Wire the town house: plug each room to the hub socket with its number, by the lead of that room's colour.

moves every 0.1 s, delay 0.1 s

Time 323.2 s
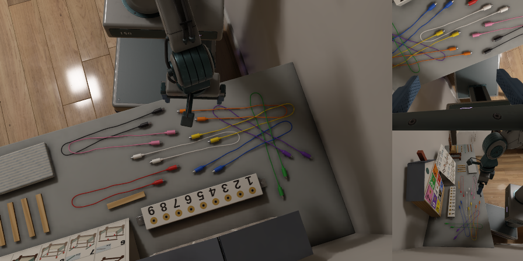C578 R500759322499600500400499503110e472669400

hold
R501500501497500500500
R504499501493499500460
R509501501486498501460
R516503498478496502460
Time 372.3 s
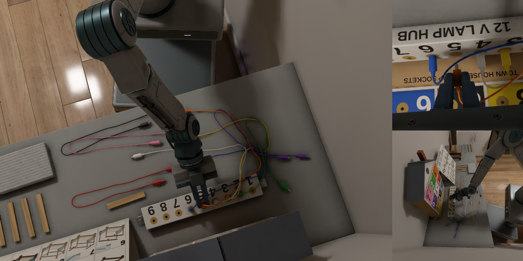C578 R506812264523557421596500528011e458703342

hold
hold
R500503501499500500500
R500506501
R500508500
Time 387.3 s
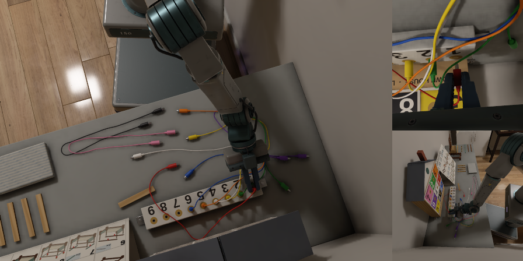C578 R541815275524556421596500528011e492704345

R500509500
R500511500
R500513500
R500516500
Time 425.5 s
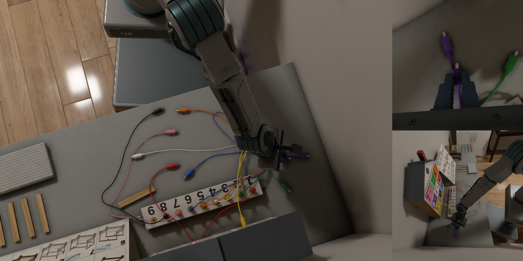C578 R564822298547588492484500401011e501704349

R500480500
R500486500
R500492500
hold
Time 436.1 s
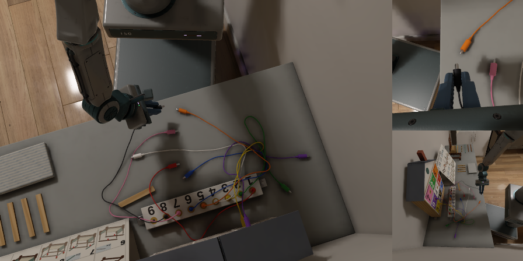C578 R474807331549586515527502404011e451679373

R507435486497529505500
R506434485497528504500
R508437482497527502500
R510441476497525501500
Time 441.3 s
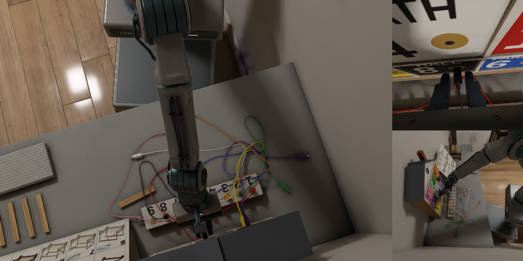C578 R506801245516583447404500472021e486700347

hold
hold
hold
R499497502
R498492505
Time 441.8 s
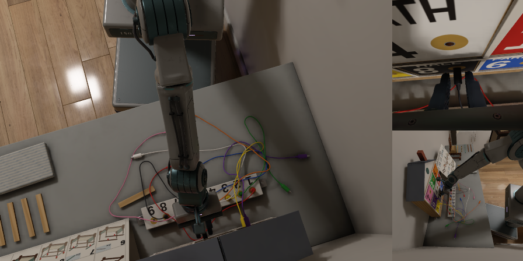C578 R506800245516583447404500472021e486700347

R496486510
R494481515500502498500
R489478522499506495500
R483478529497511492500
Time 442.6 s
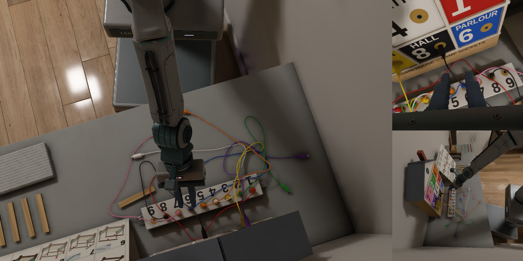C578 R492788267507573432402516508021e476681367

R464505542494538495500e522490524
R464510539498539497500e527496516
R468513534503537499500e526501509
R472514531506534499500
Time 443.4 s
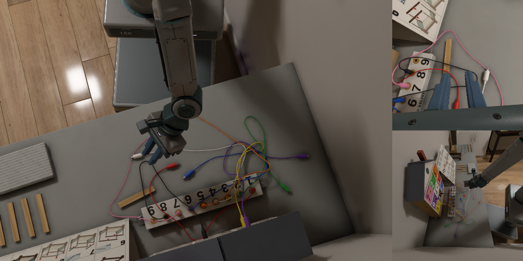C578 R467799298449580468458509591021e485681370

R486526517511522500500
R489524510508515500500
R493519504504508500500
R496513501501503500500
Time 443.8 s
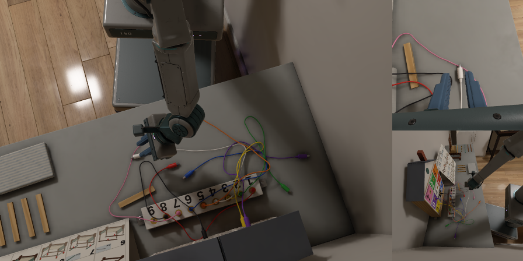C578 R463808302444582486476500597021e485687361

R497507500
hold
hold
hold
R499504499500500500495
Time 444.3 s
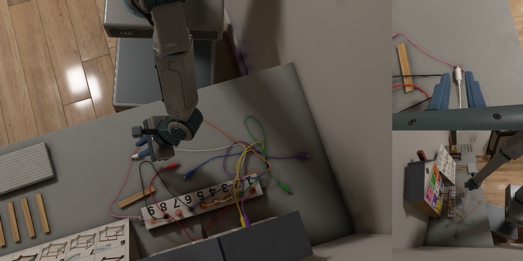C578 R462809302444582486477500597021e485688359

R498510499
R496518498500499500500
R494524498500498500500
R493527498
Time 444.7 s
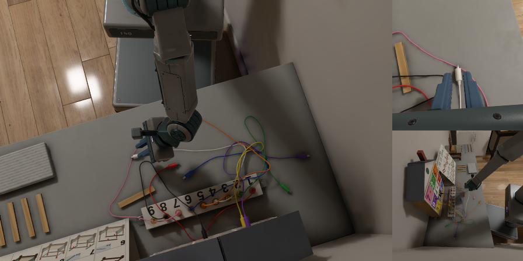C578 R461816301444582486475500597016e487692355

R493526498500499500500
R496520498
R497515499
R498509500
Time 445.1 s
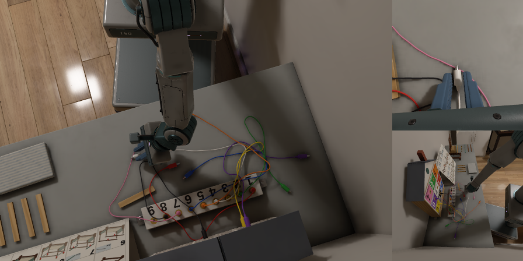C578 R459825300444582485475500597016e488698350

R499505500
R500502500
hold
hold
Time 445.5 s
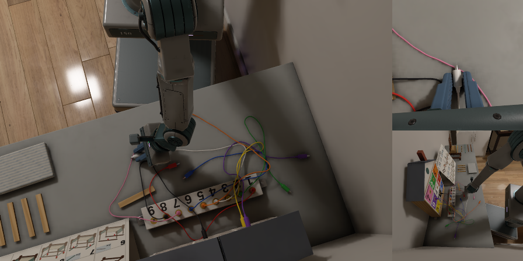C578 R458826300444582485475500597016e489699349

R500500500500500500484
hold
hold
hold
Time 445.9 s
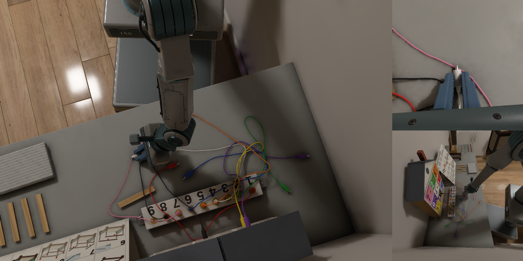C578 R458826300444582485475500597011e489699349

hold
hold
R500496500e503498503
R500492500500499500500
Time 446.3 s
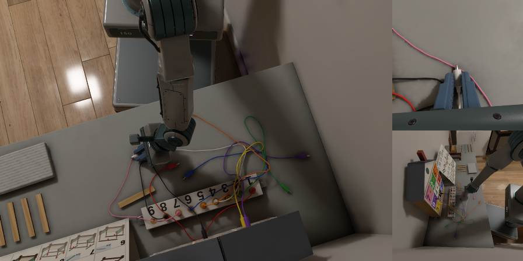C578 R458826300444582485475500597011e489699349

R501486499499497501500
R502481497498495502500
R506476493495490503500
R510473489493483504500
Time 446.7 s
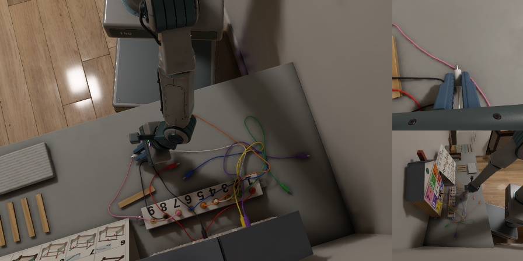C578 R459820299444581481469501595011e490694355

R515472484491476506500
R520471479490471507500
R526471474491468506500
R531470472492466504500
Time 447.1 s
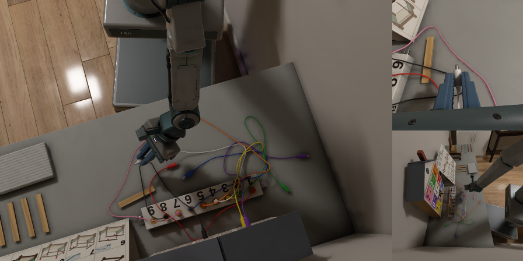C578 R466808292450572452438509578011e496688364

R535469469495463502500
R538467468499461501500
R540466466504460501500
R541466465507460502500
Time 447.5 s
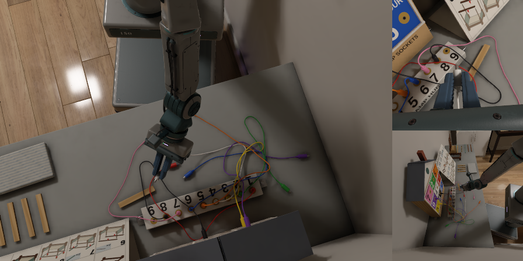C578 R480796279480569430407510536011e487682370

R541467464509462504500
R539469464510466506500
R534474464510472506500
R528480465508480505500
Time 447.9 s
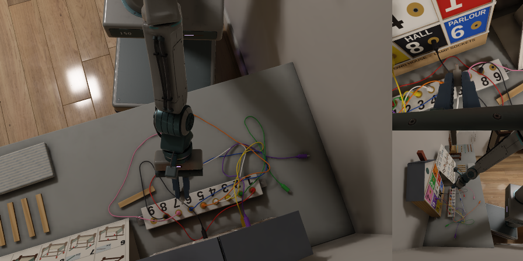C578 R497783264510578438401503487011e483682368

R520488469504488503500
R515493475502494502500
R508497482
R504499488500499500500
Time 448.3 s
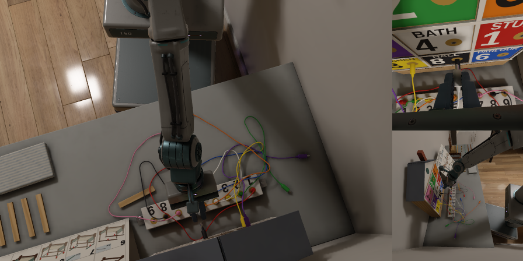C578 R504778252516582445404500472011e486688361

R502500494
hold
hold
hold
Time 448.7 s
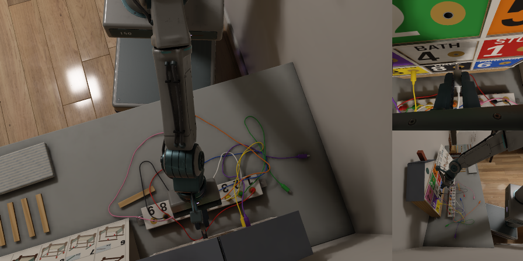C578 R505779250516582445404500471011e486688360

R500499498
R501499495
R502500492
R503500491
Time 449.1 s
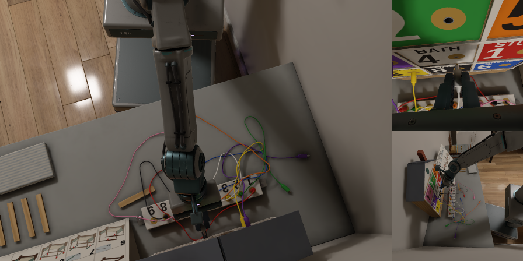C578 R505778248516582445404500471011e487689358

R503500489
R504500488
R504500487
R505499485
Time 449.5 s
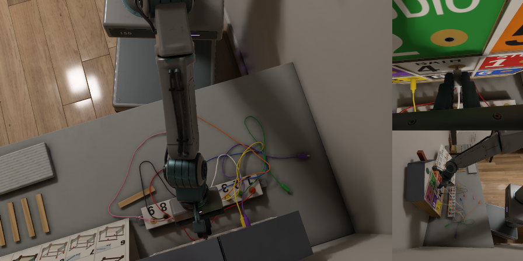C578 R506779245516583446404500472011e488692355

R505500485
R504499488
R503500491
R501500497
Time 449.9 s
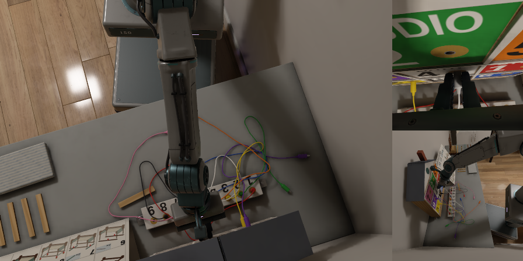C578 R506778243516584448404500472011e489694354

R500500501
R499500504
R499500504
hold
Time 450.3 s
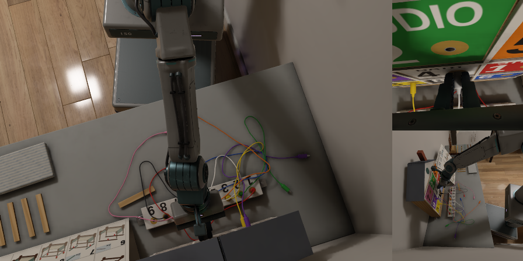C578 R507779243516582445404500472011e488692355

hold
R499500503501500500510
R500500502
hold
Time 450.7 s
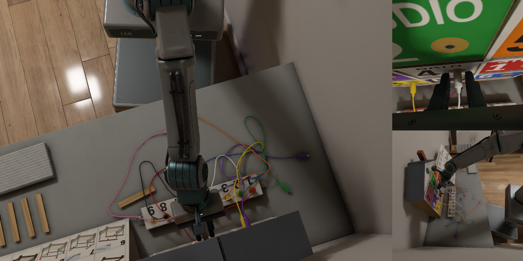C578 R506778244516582445404500472021e488692356

hold
hold
hold
R499496502
R498493505
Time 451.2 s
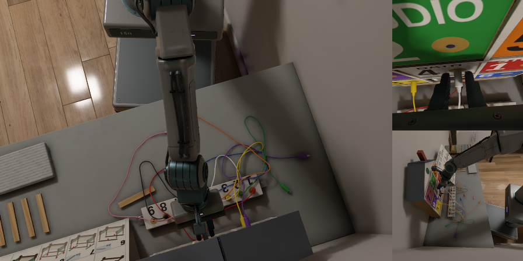C578 R506778244516582445404500472021e488692356

R498487509
R500483513500499500500
R507479517500497500500
R516480522500495499500
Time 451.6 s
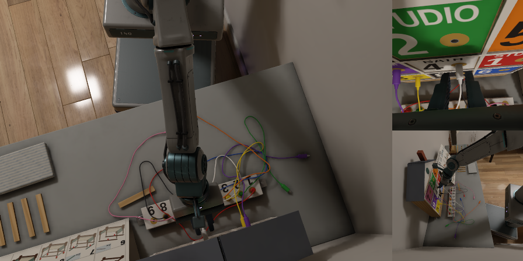C578 R507772249517582446405500470021e487687361

R530483525501492499500
R541489528502489499500
R550496530503487499500
R555503531503485499500
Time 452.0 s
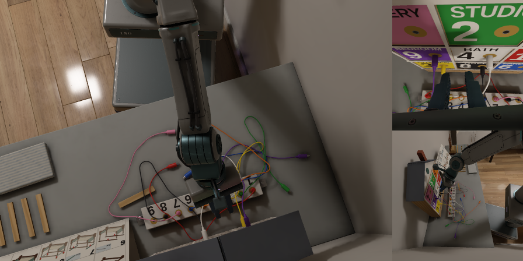C578 R525767262527583452411503455021e488683368

R557510530504484500500
R555517529505485502500e518506499
R551527526505486503500e522510495
R547534524504487504500
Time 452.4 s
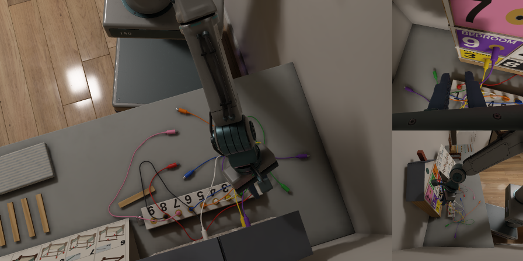C578 R545773272534586462421504439021e494685368

R538543520504488505500
R531549516503490505500
R523552510502493504500
R517550505500495503500
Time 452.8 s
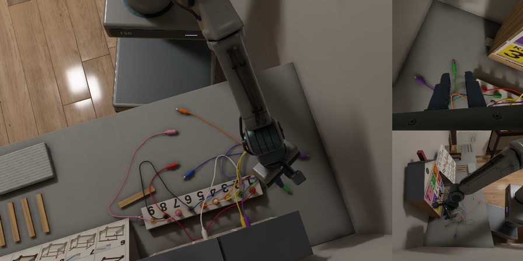C578 R559793279533590471430502428021e503693361

R510543501500496502500
R506534500
R502522499500499501500
R502513499
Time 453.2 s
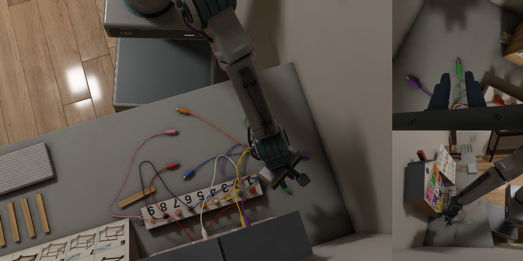C578 R562807279532591472433501426021e507701356

hold
R500502499
hold
hold
R500504500
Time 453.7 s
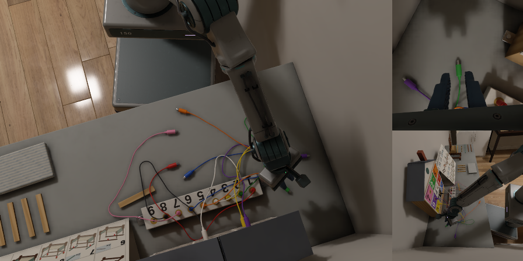C578 R562809278531591472433500426021e507702355

R501510499
R502520498
R503527497
R503530497
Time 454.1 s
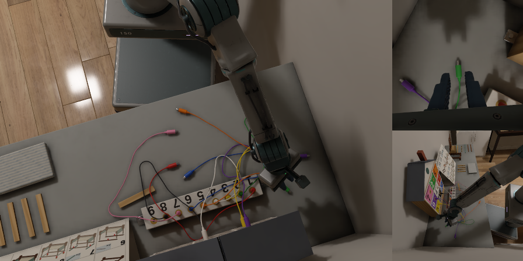C578 R563816278531591472433500426021e509706352

R503528497
R502522497
R501516498499499500500
R501510499
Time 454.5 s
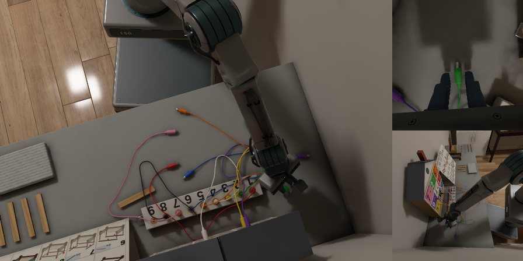C578 R564826277531591472433500425021e510712348

R500506500
hold
hold
R500500500500500500479
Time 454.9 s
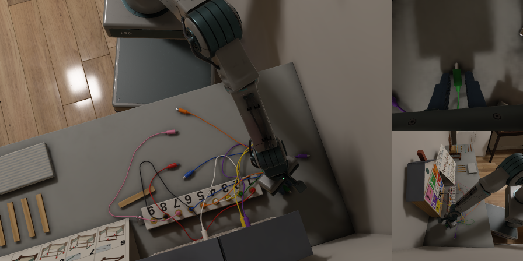C578 R564827276532591472434500425021e510713347

hold
hold
hold
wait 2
R500496500
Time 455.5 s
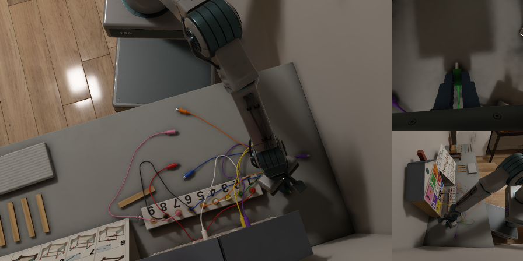C578 R564827276532591472434500425011e510713347

R500491501
R501483502501501499500
R502474504502503497500
R501462505503505495500
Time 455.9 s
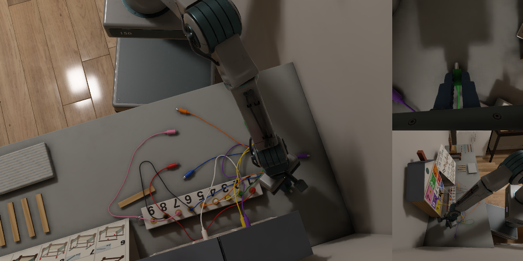C578 R565821277533590472432502426011e509709349

R499453508505508493500e488472517
R494445508507510492500
R488442507508512491500
R477441503508513492500
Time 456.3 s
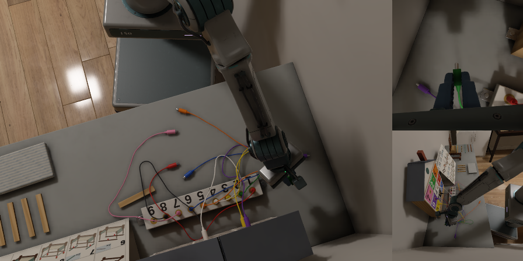C578 R561797280540588475423517439011e502697357

R469444499507513494500
R462448495506512498500
R456453490504511501500
R450459485502510503500
